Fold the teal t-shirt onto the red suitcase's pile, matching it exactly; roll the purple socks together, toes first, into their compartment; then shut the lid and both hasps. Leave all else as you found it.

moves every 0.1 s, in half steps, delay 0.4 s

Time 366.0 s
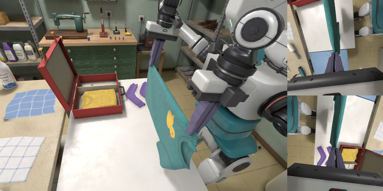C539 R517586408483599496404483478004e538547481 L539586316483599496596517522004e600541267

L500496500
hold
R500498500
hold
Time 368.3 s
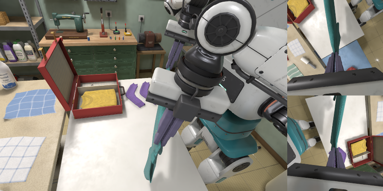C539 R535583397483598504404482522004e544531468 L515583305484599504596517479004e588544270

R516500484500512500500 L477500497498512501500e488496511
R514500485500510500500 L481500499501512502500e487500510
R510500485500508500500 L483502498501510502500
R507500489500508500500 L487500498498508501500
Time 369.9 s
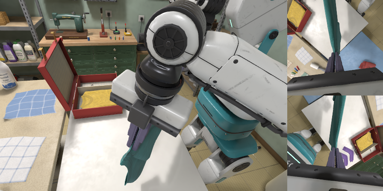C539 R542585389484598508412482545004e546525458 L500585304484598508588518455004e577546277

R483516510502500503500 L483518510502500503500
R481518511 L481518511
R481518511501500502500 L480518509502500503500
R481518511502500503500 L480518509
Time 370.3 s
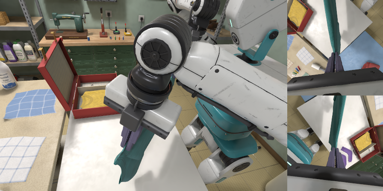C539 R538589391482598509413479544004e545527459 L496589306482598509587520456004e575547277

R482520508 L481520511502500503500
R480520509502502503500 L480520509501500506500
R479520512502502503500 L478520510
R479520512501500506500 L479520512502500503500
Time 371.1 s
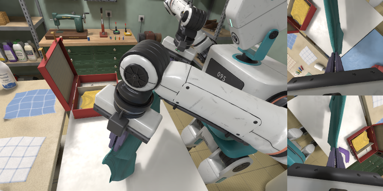C539 R530597395478597512414475544004e542531462 L487597311477597511586525457004e571551279

R476522514 L475522512500500504500
R476524514502500503500 L475524512501500506500
R476526514503500505500 L476526514503500505500
R473524513503502505500 L475526512503500505500
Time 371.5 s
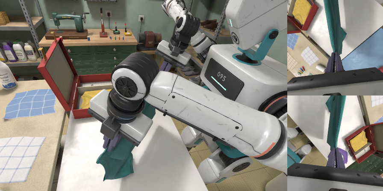C539 R525602397474596513414471543004e540533464 L482602313474596513585529457004e569554280

R473524513503502505500 L473526513503500505500
R473526513501500506500 L471526514503500505500
R474528515501500506500 L471526514501500506500
R472528516503500505500 L471526514501500506500
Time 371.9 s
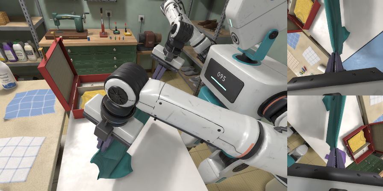C539 R519608400472595514415468542004e539535465 L477607316472595514585532457004e566557282

R470528515503500505500 L471528514503500505500
R470528515503500505500 L470528515504500507500
R470528517503500505500e496508505 L470530515502500508500
R470530517504500507500 L470530515501500506500
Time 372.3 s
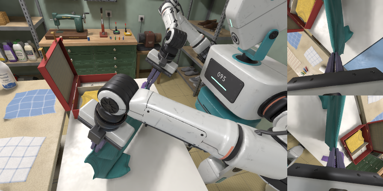C539 R513613403468593516417464543004e537538467 L471613319468593516583536458004e562560284

R468530516502500508500 L468530516503500505500
R468530516503500505500 L466530517504500507500
R468530516503500505500 L466532517502500508500
R466532517504500507500 L468532516502500508500
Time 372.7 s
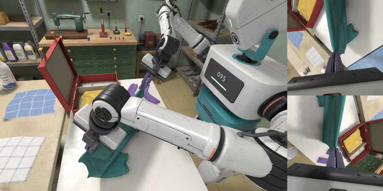C539 R507620407465592518418461542004e535541468 L464620322464592518582540459004e559564286

R468530516502500508500 L468530516504500507500
R481520511 L480518509
hold
hold
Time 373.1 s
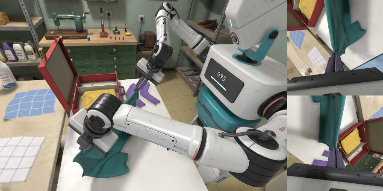C539 R500627410461590520420456541004e533544468 L457627326461590520580544460004e555569291

hold
hold
hold
L500500500
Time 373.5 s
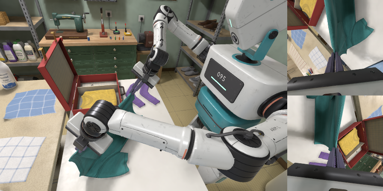C539 R495631413458589521421454540004e532547469 L452631328458588521579547460004e553573294

hold
hold
hold
hold
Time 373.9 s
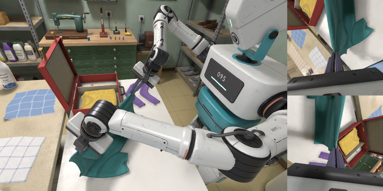C539 R495631412458589521421453540004e532547469 L453631328458588521579547460004e553572293

hold
hold
hold
hold
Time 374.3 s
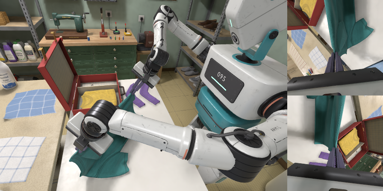C539 R495631412458588521421453540004e532547469 L453631328458588521579547460004e553573293

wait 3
R503500498 L505500497
R509500495 L510500494e506490487
R514502492 L512500493
R515504494 L512502493
R515504494 L514504492
R514504492 L514506492
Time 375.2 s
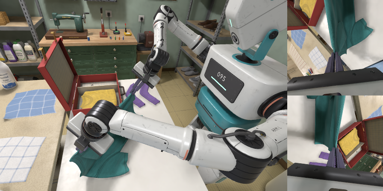C539 R496631412458589521421453540004e532547469 L453631328458588521579547460004e554572293

R514506492 L514506492
R514506492 L514506492
R517506493 L517506493
R517508493e500494484 L517508493
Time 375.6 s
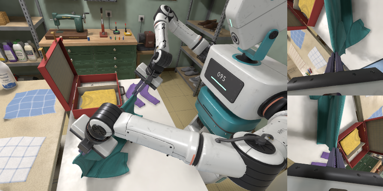C539 R499632411458588521421453540004e531546467 L456632326458588521579547460004e556571289

R516512491 L517512493
R517514490 L517514490
R518516492 L517516490
R518516492 L517518490
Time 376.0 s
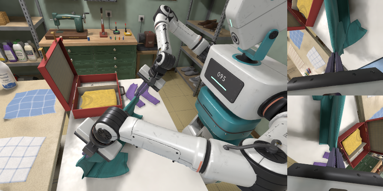C539 R502633409458588521421453540004e531546465 L460633325458588521579547460004e558571285

R518518492 L518518492
R517518490 L517518490
R517520490 L517518490
R518520492 L517520490
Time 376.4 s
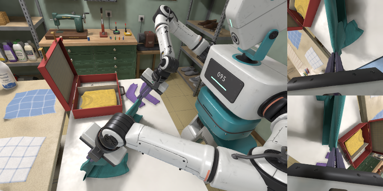C539 R506636407458588521421453540004e530546462 L463636323458588521579547460004e561571281

R518518492 L518520492
R517518490 L518518492
R516520491 L517518490
R517520493 L517520490
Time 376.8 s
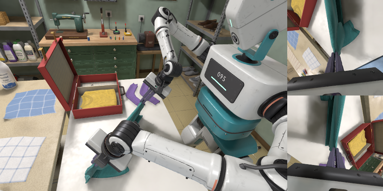C539 R510641405458588521421453540004e528547458 L467640321458588521579547460004e564573277

R518520492 L517522493
R518522492 L517522490
R517522490 L517522490
R517522490 L516522491
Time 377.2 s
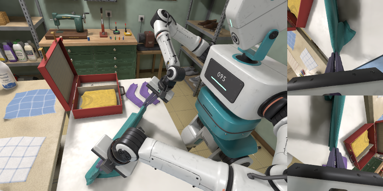C539 R514645403458588521421453540004e527549454 L471644319458588521579547460004e567574274

R517522493 L517522493
R517522493 L516522491
R516522491e497506474 L516522491
R516522491 L516522491
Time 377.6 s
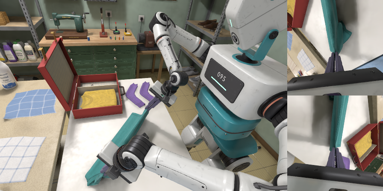C539 R518649401458588521421453540004e525551449 L475649317458588521579547460004e570576271

R514520492 L517520493
R515520494 L515520494
R515522494 L514520492e508502493
R515522494 L516522491e509502492
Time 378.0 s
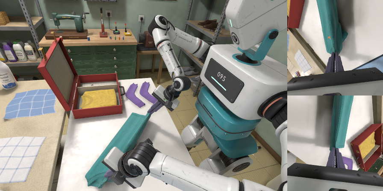C539 R521654399458588521421453540004e524554444 L479654315458588521579547460004e572577268

R514522492 L514522492e508506493
R514520492 L514522492
R512520493 L513522495
R512520493 L512520493
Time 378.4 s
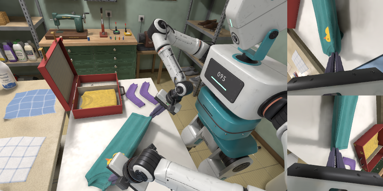C539 R525659398458588521421453540004e523557439 L482659313458588521579547460004e574579266

R512520493 L512520493
R511518496 L510518494
R511518496 L509516495
R509516495 L509516495
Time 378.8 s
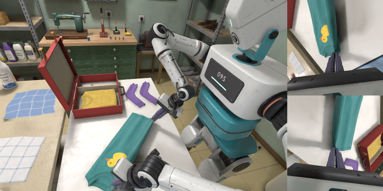C539 R527664396458588521421453540004e523560434 L485664312458588521579547460004e576580265

R509514495 L510516494
R509514495 L509514495
R507514496 L507514496
R505512497 L505512497
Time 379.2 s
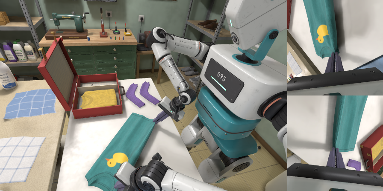C539 R530668395458588521421453540004e522564430 L487668311458588521579547460004e578582264

R504508500 L503508498
hold
hold
hold
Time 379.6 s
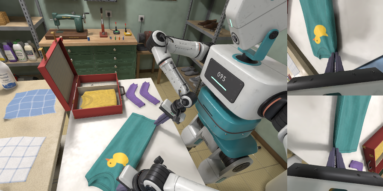C539 R532671394458588521421453540004e522567428 L489671310458588521579547460004e579583263

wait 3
R500500500500500500510 L500500500500500500510
R500500500500500500505 L500500500500500500505
R500498500501500502511 L500498500500500500511
hold
R502498499500500500515 L502498499500500500514
R502498499 L502498499
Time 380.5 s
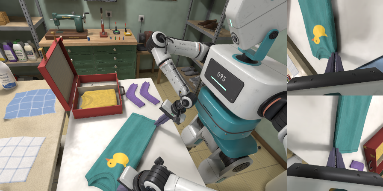C539 R532672394459589521421454540004e522567427 L489671309458588521579547460004e579584263

R503492498 L503494498
R507486496 L505486497
R513476495500500500504 L509474492500500500504
R517464493 L515464489
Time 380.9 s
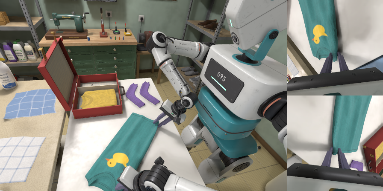C539 R532671394458588521421453540022e522567427 L490671309458588521579547460022e579583263

R520458491e509468495 L517458490
R522456490 L519456489
R519460489500500500504 L520458491500500500504
R514468492 L518468495
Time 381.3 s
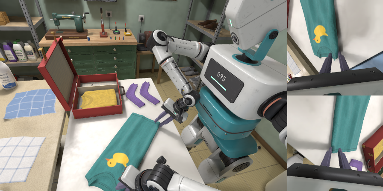C539 R534667393458588521421453540026e523566427 L491667308458588521579547460026e581582261

R508480493 L512480498e513484495
R504492495 L506492499e504488500
R502498499 L502498499e498500501
Le500500500
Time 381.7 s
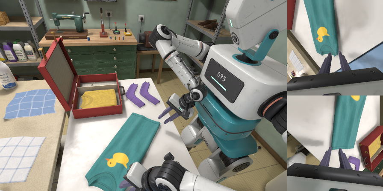C539 R538658391458588521421453540030e525559425 L495658306458588521579547460030e587578258

hold
hold
hold
R498498497502488496500 L505498501502490496500
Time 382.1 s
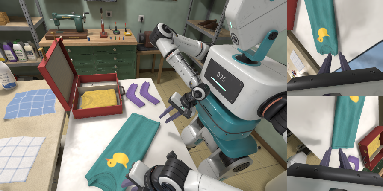C539 R539656390458588521421453540030e525558425 L497656306458588521579547460030e589577258

R497496490502476492503 L511496503508478493503
R496496489503472489500 L512496505509472492500
R496496489504472491500 L510494506508472493500
R490496487502470492500 L510496510507474492500
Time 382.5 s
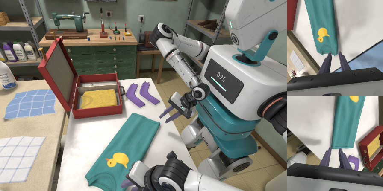C539 R539656390458588521421453539030e525558425 L497656306458588521579547461030e589576258

R488496486501470490500 L510496510508472491500
R486496487503472489500 L510496513509472492500
R483496487504472491500e499492522 L511498515508474493500
R480498486504472491503 L510498517508474493500
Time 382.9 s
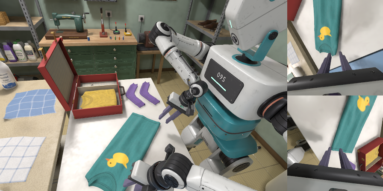C539 R538655388461591514411459520033e525558429 L499655307459589518588544481033e589575258

R476498486502472492500 L509496520509474492503
R473498485501472490500 L507498521508472491500
R471498486503470489500 L507498521507472492504
R468498484504470491500 L508498526508474493500
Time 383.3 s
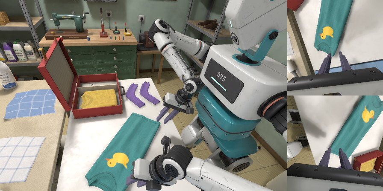C539 R535654385465593508406465498033e524557435 L502654310461591515592539503033e588574258

R463498484502472492500 L508498526509474492500
R462498485502472492500 L507498528509472492500
R459498484504470491503 L506498531509472492500
R456498484504470491500 L505498534508474493500
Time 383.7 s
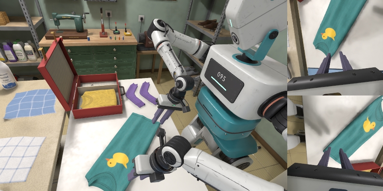C539 R529654382472596504406473477036e523557442 L503654315464592513591533524037e585573260

R453498483501472490504 L505498534507474492503
R449498483501472490500e497510506 L505500536508472491500
R444500483502470492500 L504500539509472492504
R442500483502470492500 L503500542509474492500
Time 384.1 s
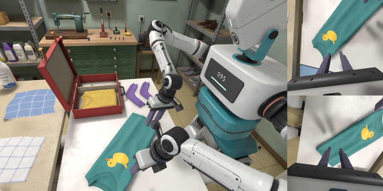C539 R520653378478598501412480456036e522560446 L505653321466593512586525545037e581572262

R440500484504472491500 L503500545509474492500e473488525
R437500483504472491500 L502500547508472493500e469490530
R434498480502470492503 L502498547508472493500e470496529
R429498481502470492500 L501500550509474492500e470498531
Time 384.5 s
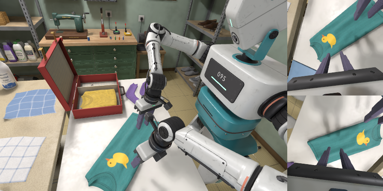C539 R509653374486599498423488438040e521563447 L506653330469595511576517563041e576571267

R426500480502470492504 L500500553509474492503
R423500482503472494500 L499500554508474493500
R426500483501474495500 L500500553508476493500
R452500488501482497500 L499500535506484494500
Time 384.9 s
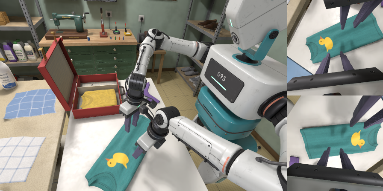C539 R494653370494600499437495422040e520568442 L506653340472595511561508578041e569570273

R482500497 L500500512
hold
hold
hold
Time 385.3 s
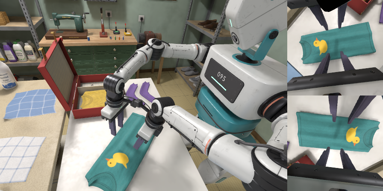C539 R479653366501600500454500411044e520576430 L506653351475596512546500589044e562570281

R498500501500500500500
hold
hold
R502522496 L500522500
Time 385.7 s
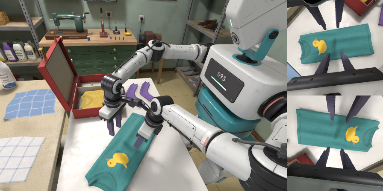C539 R478653366500600500455500411044e521577427 L506653352476596512545500589044e561570282

R502544496 L502544499
R503550498e501518497 L502550499
R503544498 L501544497499500498500
R503540498 L502540499
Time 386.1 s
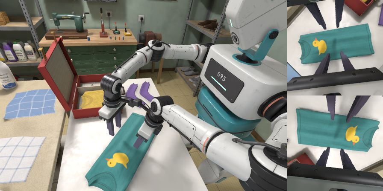C539 R478653366500600500455500411044e521577427 L506653352476596513545500589044e561570282

R501536497 L500536500
R501530497 L502530499
R502524499 L501524497
R501522502 L502520499
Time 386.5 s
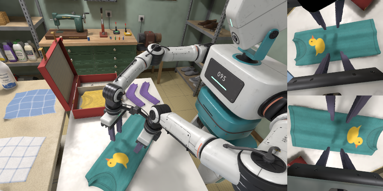C539 R479664365500600500455500411044e521581426 L506664351477597512545500589044e560575282

R500518500 L500516500
R499514498 L498512501
R500514500 L500512500
R500514500 L500510500
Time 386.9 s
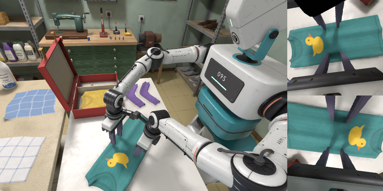C539 R479670365500600500455500411044e521585425 L507670351477597512545500589044e559578283

R498510501 L500508500
R500506500 L500506500
R500506500 L500506500
L500504500499500498500
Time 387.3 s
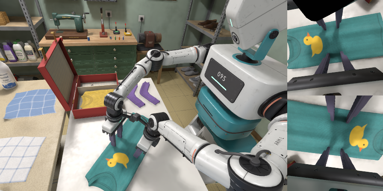C539 R479673365500600500455500411044e521587425 L507673351477597512545500589044e559580283

L500504500
hold
hold
hold
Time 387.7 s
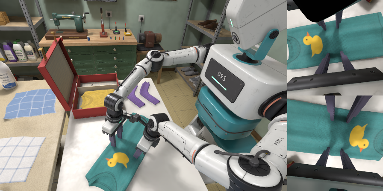C539 R479674365500600500455500411044e521588424 L507673351477596512545500589044e558581283

R500504500500500500494 L500504500500500500494
hold
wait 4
R501506502500500500494 L500504500500500500494
hold
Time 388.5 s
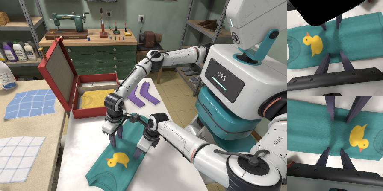C539 R479674365500600500455500411038e521588425 L507673351477597512545500589038e558581284

hold
R498504501502500499495 L500504500500500500495
hold
hold
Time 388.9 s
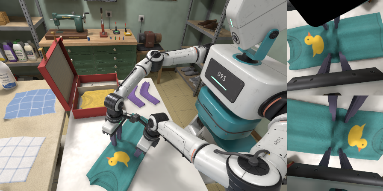C539 R479674365500600500455500411033e521588425 L506673351477597512545500589033e558581284

R501506502500500500494 L502504499499500498494
hold
hold
R500504500500500500495 L499504498500500500495
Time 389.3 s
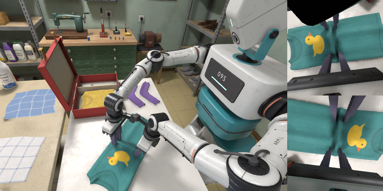C539 R479674365500600500455500411028e521588424 L506673351477597512545500589028e558581284

hold
R501506502499500498497 L500504500500500500497
hold
R501506502502500499500
